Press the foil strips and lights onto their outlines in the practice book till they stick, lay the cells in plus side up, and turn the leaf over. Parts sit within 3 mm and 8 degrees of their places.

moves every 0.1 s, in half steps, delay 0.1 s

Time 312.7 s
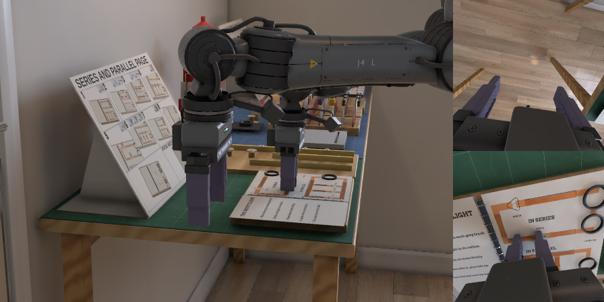C514 R531611600499600497521503598024e617532623 L493583484500600500520500598094e581531503

R501482516
R501484536
R503488564502500498500
R505492588
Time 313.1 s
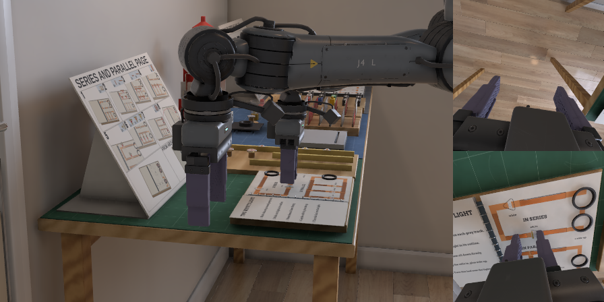C514 R532607604499600496521504598028e619532623 L493583484500600500520500598094e581531503

R504492600
R504492598502500500500
R504496598
R504498600
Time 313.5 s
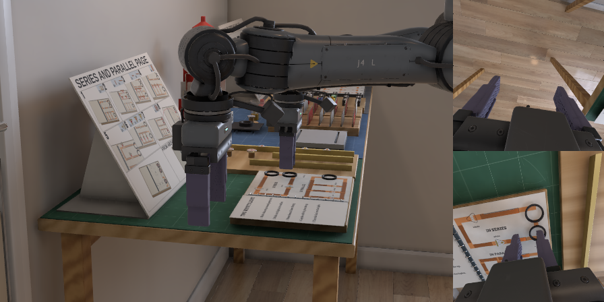C514 R533605625499600497521503598028e622533625 L493583484500600500520500598094e581531503

R504498598
R504500596502500500500
R504500598
R504502600
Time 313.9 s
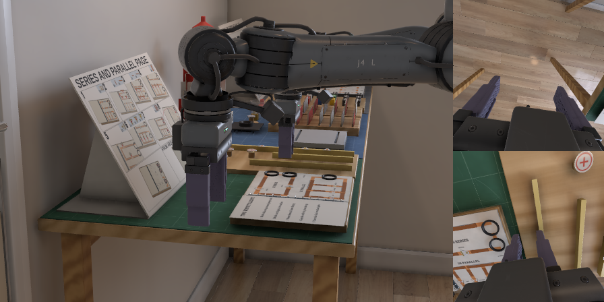C514 R534605647499600498521502598028e620533627 L493583484500600500520500598094e581531503

R504504600502500498500
R504504598
R504506592502502500500
R505508582
